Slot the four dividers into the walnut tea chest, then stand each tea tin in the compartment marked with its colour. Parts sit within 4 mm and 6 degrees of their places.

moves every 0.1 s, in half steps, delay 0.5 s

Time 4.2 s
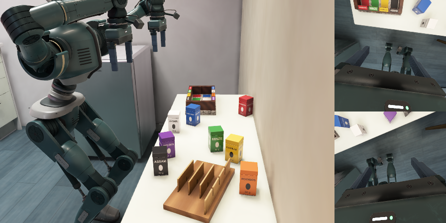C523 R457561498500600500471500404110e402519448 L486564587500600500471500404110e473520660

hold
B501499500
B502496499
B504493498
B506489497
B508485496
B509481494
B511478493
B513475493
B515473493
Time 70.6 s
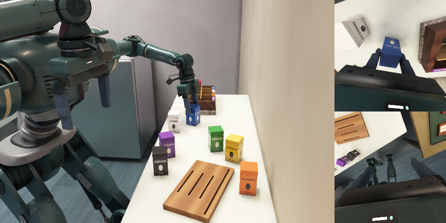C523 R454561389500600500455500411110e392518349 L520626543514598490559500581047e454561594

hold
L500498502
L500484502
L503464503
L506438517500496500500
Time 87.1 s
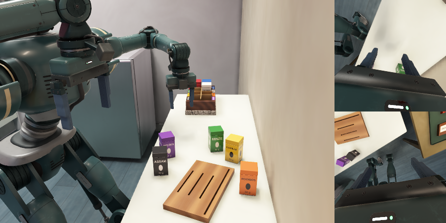C523 R454561389500600500455500411110e392518349 L504610507501600500598499517067e483549579

L483518457500496500500
L493512481
L499504494
hold
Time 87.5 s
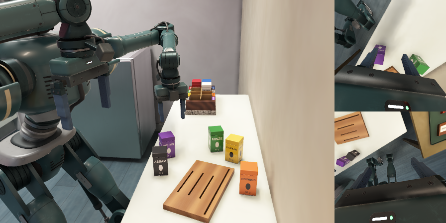C523 R454561389500600500455500411110e392518349 L495612487500600500597500524067e499544558

hold
hold
hold
L502498501
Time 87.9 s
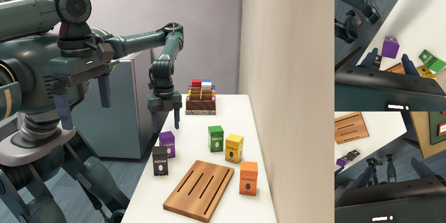C523 R454561389500600500455500411110e392518349 L492615479500600500596500527067e503545551

hold
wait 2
L498512500500502500500
L498524500500504500500
L499536502500504500500
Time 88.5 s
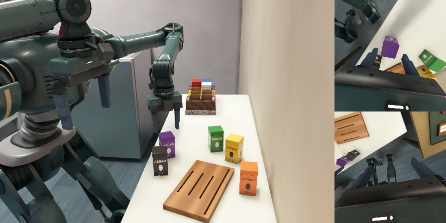C523 R454561389500600500455500411110e392518349 L492615479500600500596500527067e502544551

L499542502
L498538500
L500528500500500500475
L500516500
hold
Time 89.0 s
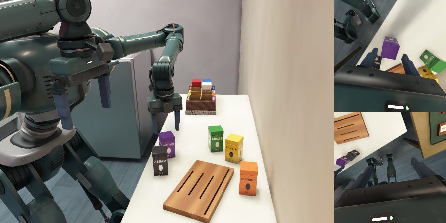C523 R454561389500600500455500411110e392518349 L492620479500600500597500525067e503547551

L500502500
hold
hold
L503488505500502500493
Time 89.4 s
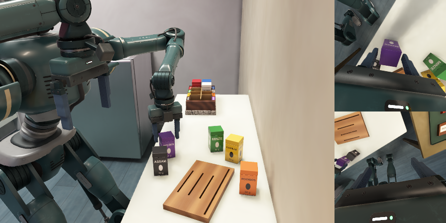C523 R454561389500600500455500411110e392518349 L492626479500600500597500525052e503550550

L508476516500502500504
L521466542500504500500e475482556
L536462569500508500500e456484581
L545462588500510500500e441490595
L548464593500510500500
